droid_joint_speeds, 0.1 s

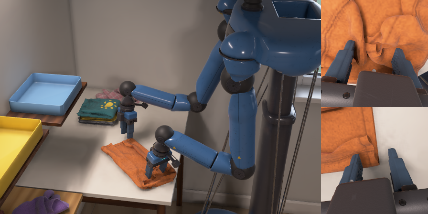R joints -6 15 94 7 -107 -33, 525 -142 44, 3 12 -99, 65 -75 -7, 43. L joints -17 -14 122 6 -95 -30, 370 99 21, 18 -17 -97, -75 -66 -2, 62. Torso joints 652. Base. Camera 228 1590 1232, 7 -86 -51, -100 -8 0

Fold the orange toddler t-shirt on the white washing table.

[0.00, 0.00, 0.01, 0.00, 0.00, 0.00, 0.54, -0.10, 0.04, 0.16, -0.13, -0.14, 0.03, 0.38, 0.000, 0.000, 0.000, 0.00]
